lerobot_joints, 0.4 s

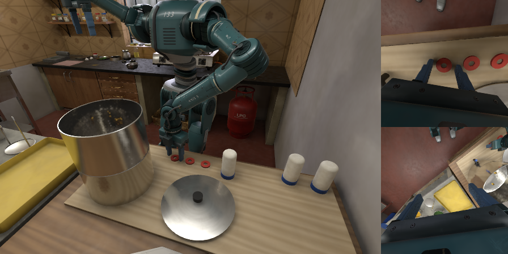R joints 125 30 -96 97 -58 98 -112, 405 -99 475, 0 0 -100, 0 100 0, 110. L joints 76 58 -121 113 63 -55 72, 334 272 29, -1 0 -100, -11 99 0, 52. Torso joints 497. Base. Camera 730 724 542, -62 -57 -53, -67 74 -2
{"right_j1.pos": 125.3, "right_j2.pos": 30.0, "right_j3.pos": -95.8, "right_j4.pos": 97.3, "right_j5.pos": -58.2, "right_j6.pos": 98.0, "right_j7.pos": -111.9, "right_grip.pos": 100, "left_j1.pos": 76.0, "left_j2.pos": 57.9, "left_j3.pos": -121.4, "left_j4.pos": 112.6, "left_j5.pos": 62.6, "left_j6.pos": -54.9, "left_j7.pos": 71.8, "left_grip.pos": 48, "t1.pos": 496.7, "forward.pos": 0.0, "left.pos": 0.0, "turn_left.pos": 0.0}

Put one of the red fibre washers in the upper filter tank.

{"right_j1.pos": 125.2, "right_j2.pos": 29.9, "right_j3.pos": -95.8, "right_j4.pos": 97.2, "right_j5.pos": -58.2, "right_j6.pos": 98.0, "right_j7.pos": -111.9, "right_grip.pos": 100, "left_j1.pos": 74.9, "left_j2.pos": 57.2, "left_j3.pos": -121.4, "left_j4.pos": 111.4, "left_j5.pos": 62.0, "left_j6.pos": -54.1, "left_j7.pos": 71.9, "left_grip.pos": 48, "t1.pos": 496.7, "forward.pos": -0.1, "left.pos": 0.0, "turn_left.pos": 0.0}
